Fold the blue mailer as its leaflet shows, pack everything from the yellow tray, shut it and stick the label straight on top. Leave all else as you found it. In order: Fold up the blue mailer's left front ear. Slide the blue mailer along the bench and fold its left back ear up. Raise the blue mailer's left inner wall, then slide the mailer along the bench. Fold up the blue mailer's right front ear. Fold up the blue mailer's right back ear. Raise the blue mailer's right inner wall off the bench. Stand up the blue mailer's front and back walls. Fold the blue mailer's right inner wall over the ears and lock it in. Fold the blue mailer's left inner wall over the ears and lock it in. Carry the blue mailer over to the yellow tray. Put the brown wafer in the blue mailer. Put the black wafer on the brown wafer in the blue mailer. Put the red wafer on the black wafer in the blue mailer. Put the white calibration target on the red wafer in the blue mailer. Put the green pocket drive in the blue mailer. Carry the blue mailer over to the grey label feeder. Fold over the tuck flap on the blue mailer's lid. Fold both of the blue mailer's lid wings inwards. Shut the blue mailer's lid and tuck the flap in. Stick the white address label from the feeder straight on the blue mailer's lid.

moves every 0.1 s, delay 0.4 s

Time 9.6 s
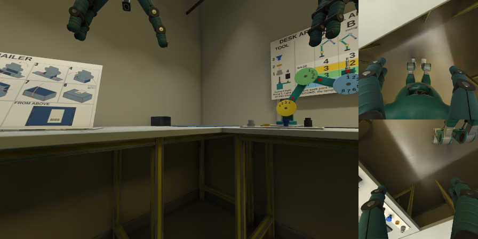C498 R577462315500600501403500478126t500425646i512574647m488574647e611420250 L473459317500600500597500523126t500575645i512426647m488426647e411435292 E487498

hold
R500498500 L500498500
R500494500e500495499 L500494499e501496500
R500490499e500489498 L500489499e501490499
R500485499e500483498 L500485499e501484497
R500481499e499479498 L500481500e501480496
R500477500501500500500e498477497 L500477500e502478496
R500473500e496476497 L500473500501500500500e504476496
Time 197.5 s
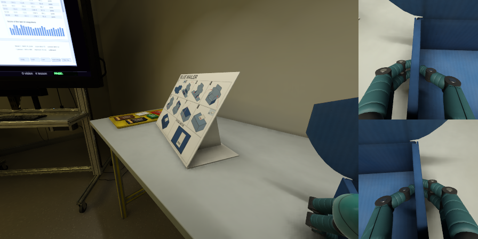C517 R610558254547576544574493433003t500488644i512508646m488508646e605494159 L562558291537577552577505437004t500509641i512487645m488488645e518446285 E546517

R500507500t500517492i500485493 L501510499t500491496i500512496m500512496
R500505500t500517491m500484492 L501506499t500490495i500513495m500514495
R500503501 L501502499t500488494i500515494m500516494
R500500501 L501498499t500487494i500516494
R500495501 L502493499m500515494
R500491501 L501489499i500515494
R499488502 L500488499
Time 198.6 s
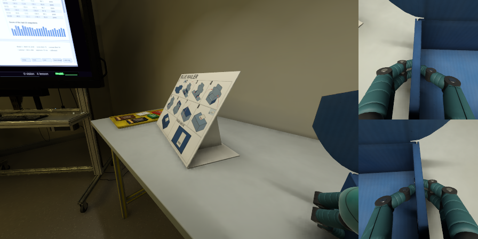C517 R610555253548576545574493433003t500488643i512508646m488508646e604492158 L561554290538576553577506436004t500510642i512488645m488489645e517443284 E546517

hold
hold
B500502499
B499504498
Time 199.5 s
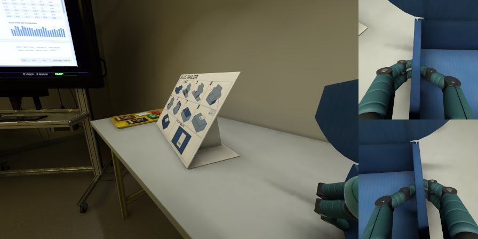C517 R610551253548575545574493433003t500488643i512508646m488508646e604491158 L561551290538575553577506437004t500510642i512488645m488489645e516440283 E546517

B492520493
R498501501 B491523492
B491525491
B490527491
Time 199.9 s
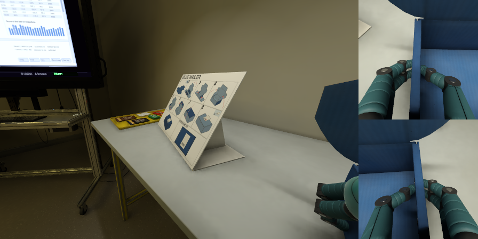C517 R610551253548575545574493433003t500488643i512508646m488508646e605491158 L561551290538575553577506437004t500510642i512488645m488489645e516440283 E546517

B489529490
B488531489
L500501499 B487533489
B487534489
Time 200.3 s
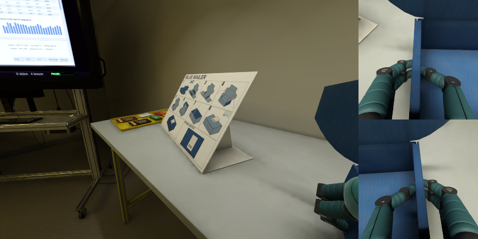C517 R610551253548575545574493433003t500488643i512508646m488508646e605491158 L561551290538575553577506437004t500510642i512488645m488489645e516440284 E546517

B487535488
B486537487
B485538487
B485539487
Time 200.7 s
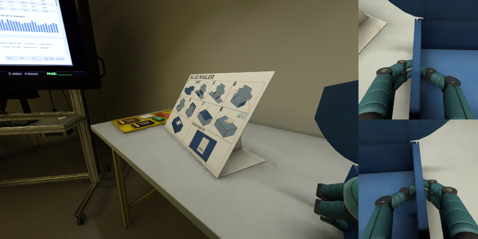C517 R610551253548575545574493433003t500488643i512508646m488508646e605491158 L561551290538575553577506437004t500510642i512488645m488489645e516440284 E546517

B485539487
B485540486
B485540486
B485540486
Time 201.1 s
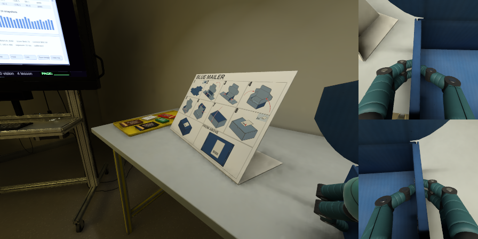C517 R610552253548575545574493433003t500488643i512508646m488508646e604491158 L561551290538576553577506437004t500510642i512488645m488489645e516440283 E546517

B485539487
B485538487
B485538487
B486537487
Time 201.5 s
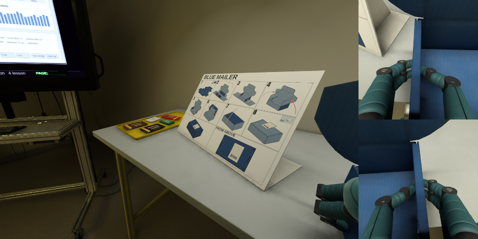C517 R610552253548575545574493433003t500488643i512508646m488508646e605491158 L561551290538576553577506437004t500510642i512488645m488489645e516440284 E546517

Li500514495 B487536488
B487535488
B487534489
B488532489
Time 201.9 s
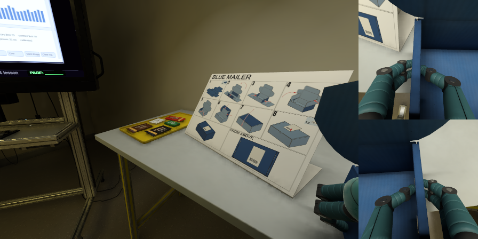C517 R610552253548575545574493433003t500488643i512508646m488508646e605491158 L561551290538576553577506437004t500510642i512488645m488489645e516440284 E546517

B488531490
B489528490
B490526491
B491524492
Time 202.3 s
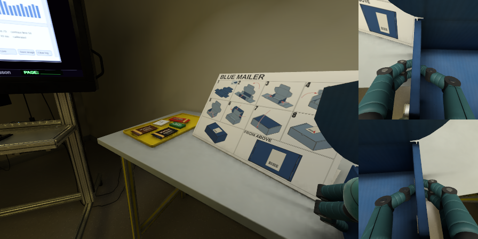C517 R610552253548575545574493433003t500488643i512508646m488508646e605491158 L561551290538576553577506437004t500510642i512488645m488489645e516440283 E546517

B492522493
B493519493
B493516494
B494514495
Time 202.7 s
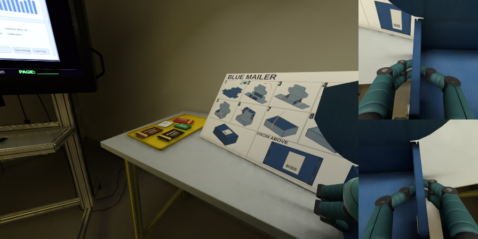C517 R610551253548575545574493433003t500488643i512508646m488508646e605491158 L561551290538575553577506437004t500510642i512488645m488489645e516440283 E546517

B496511496
B497509497
B498506498
hold
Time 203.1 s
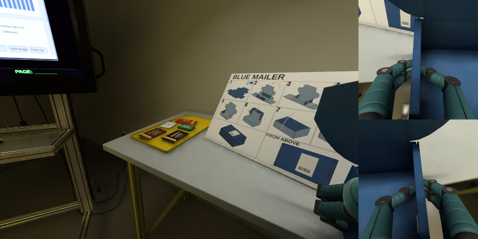C517 R610551253548575545574493433003t500488643i512508646m488508646e605491157 L561551290538576553577506436004t500510642i512488645m488489645e516440283 E546517

B500501500
B500503499
B500507498
B501511497
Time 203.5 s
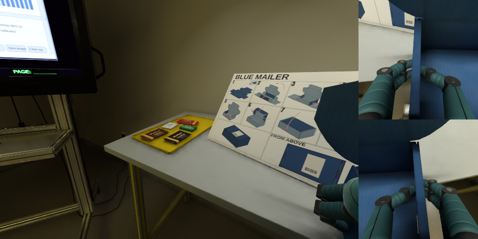C517 R610552253548575545574493433003t500488643i512508646m488508646e605491158 L561551290538576553577506436004t500510642i512488645m488489645e516440283 E546517

B502515495
B503518494
B503520493
B503522493
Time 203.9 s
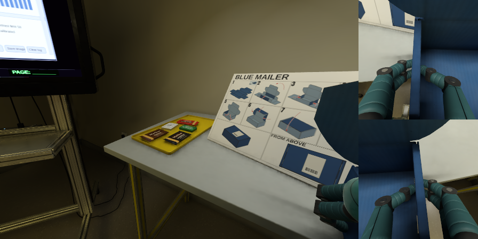C517 R610552253548575545574494433003t500488643i512508646m488508646e604491158 L561551290538576553577506437004t500510642i512488645m488489645e516440284 E546517

B503525492
B504528491
B505531490
B505533489
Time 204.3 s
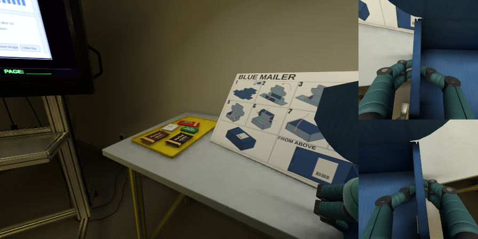C517 R610552253548575545574493433003t500488643i512508646m488508646e605491158 L561551290538576553577506437004t500510642i512488645m488489645e516440283 E546517

B505534488
B505535488
B505537488
B505538488
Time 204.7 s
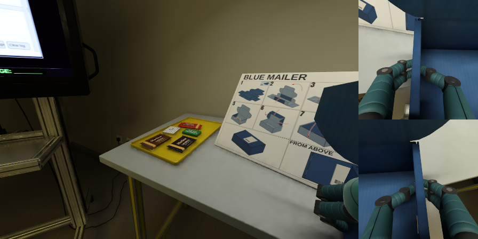C517 R610552253548575545574493433003t500488643i512508646m488508646e605491158 L561551290538576553577506437004t500510642i512488645m488489645e516440284 E546517

B506539488
B506539487
B505538487
B505538487
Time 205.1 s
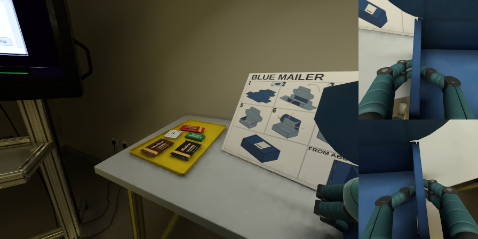C517 R610552253548575545574493433003t500488643i512508646m488508646e605491158 L561551290538576553577506437004t500510642i512488645m488489645e516440284 E546517

B506537488
B506537488
B505535489
B505533489
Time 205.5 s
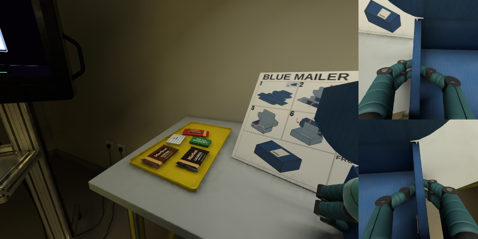C517 R610552253548575545574493433003t500488643i512508646m488508646e605491158 L561551290538576553577506437004t500510642i512488645m488489645e516440283 E546517

B504531490
B504530490
B504527491
B504525492
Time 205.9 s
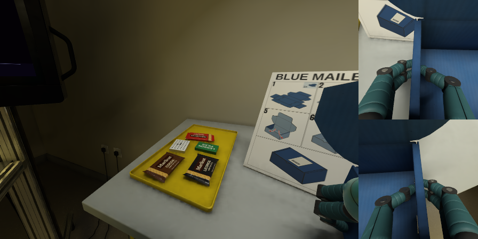C517 R610552253548575545574493433003t500488643i512508646m488508646e605491157 L561551290538576553577506437004t500510642i512488645m488489645e516440283 E546517

B503522493
B502519494
B502515495
B502512496
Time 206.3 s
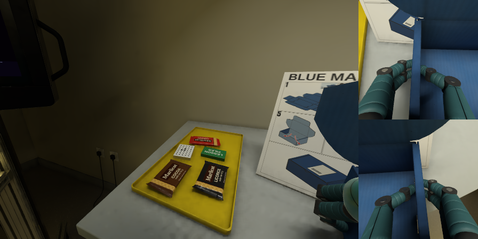C517 R610552253548575545574493433003t500488643i512508646m488508646e605491158 L561551290538576553577506437004t500510642i512488645m488489645e516440283 E546517

B501509497
B501506498
hold
hold
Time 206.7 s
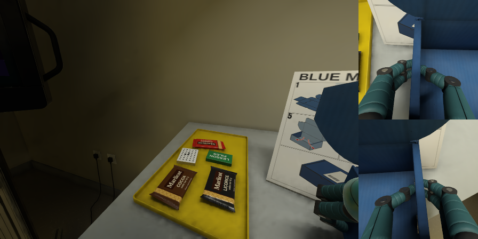C517 R610552253548575545574493433003t500488643i512508646m488508646e605491158 L561551290538576553577506436004t500510642i512488645m488489645e516440283 E546517

hold
R500500500500500500500 L500500500500500500500 E492503
E468513
Lt500485492i500514494m500513495 E435527
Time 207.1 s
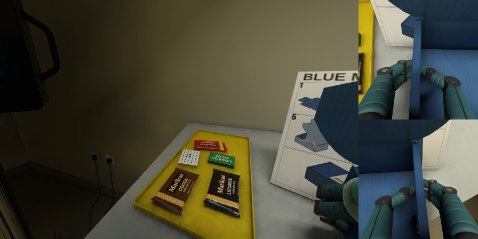C517 R610552253548575545574493433003t500488643i512508646m488508646e605491158 L561551290538576553577506436004t500510642i512488645m488489645e516440283 E546517

E404540
E387547
E389546
E410537
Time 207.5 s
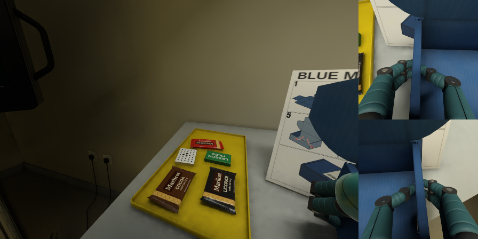C518 R609551258546575547576493436003t500488643i512508646m488508646e608491162 L559551293536575555580506440004t500510642i512489645m488489645e514440284 E543518

E444523
hold
hold
hold
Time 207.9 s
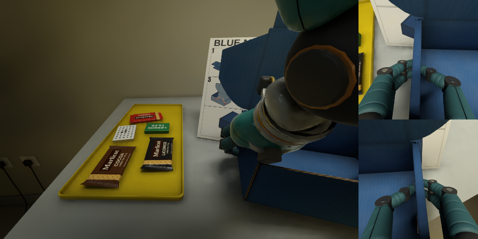C529 R587548302522575562596493475003t500488643i512508646m488508646e626487215 L526547313509576565598506480004t500510642i512489645m488489645e490436286 E518529

hold
hold
hold
R500506500 L500506501
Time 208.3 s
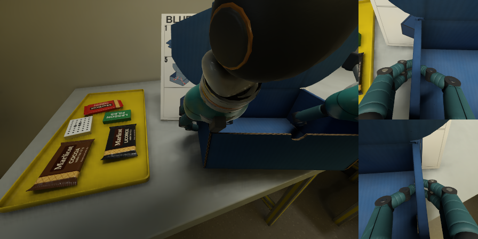C533 R571546318509575565600493493003t500488643i512508646m488508646e627486240 L510546317496576565600506499004t500510642i512489645m488489645e479435283 E507533

R500511501 L500512502
R500512501 L500513501
R500509501 L500510501
R499507500 L500507501
R499505500 L500505501
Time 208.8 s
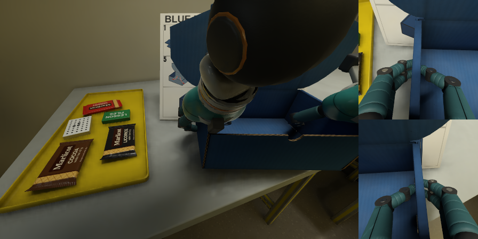C533 R571548318509575565600493494003t500488643i512508646m488508646e627486241 L510548317496576565600506499004t500510642i512489645m488489645e479436283 E507533

L500503501
hold
hold
hold
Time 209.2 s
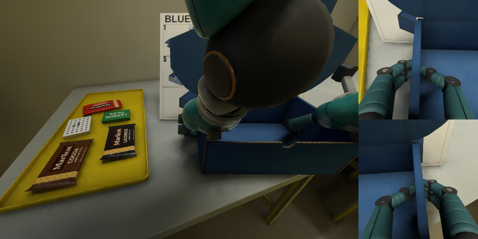C533 R571552319509575565600493494003t500488643i512508646m488508646e626489241 L510552318496576565600506499004t500510642i512489645m488489645e480440285 E507533

L502500504500499498500t500488494i500510496m500510496
L503499508500499497500t500496498i500504499m500503499
Rt500516492i500484492m500483491 L502497507501499497500t500501500i500499500m500499500
L501492502t500502500i500498500m500499500
